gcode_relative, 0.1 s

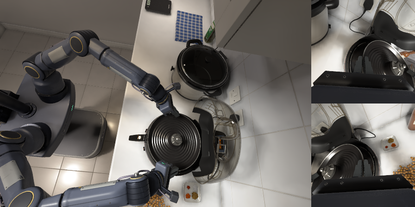R 778 -223 207, 69 26 -68, -4 -92 -39, 6. L 773 35 205, 70 -25 -67, 7 -91 41, 6. Camera 601 -191 880, 9 36 -93, 99 10 13

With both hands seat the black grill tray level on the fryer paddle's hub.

T1 G91 G1 X7.1 Y-0.2 Z-1.1 A0.0 B0.0 C0.0 S0.0
T2 G91 G1 X7.5 Y0.2 Z-1.1 A0.0 B0.0 C0.0 S0.0
